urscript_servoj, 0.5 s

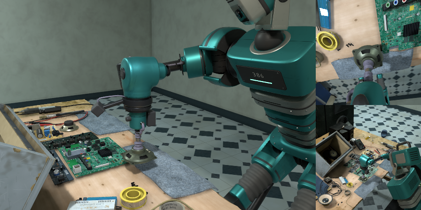R joints 112 35 -76 121 83 -101 84, 459 -79 764, 1 0 -100, 0 -100 0, 0. Torso joints 248. Camera 730 459 1040, -50 -82 -27, -85 52 -1
servoj([1.9633, 0.6148, -1.3319, 2.1154, 1.4458, -1.7550, 1.4678])
rq_move(255)
set_torso([0.248])

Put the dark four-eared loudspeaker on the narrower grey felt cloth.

servoj([1.9087, 0.6816, -1.4286, 2.2958, 1.3726, -1.6867, 1.5895])
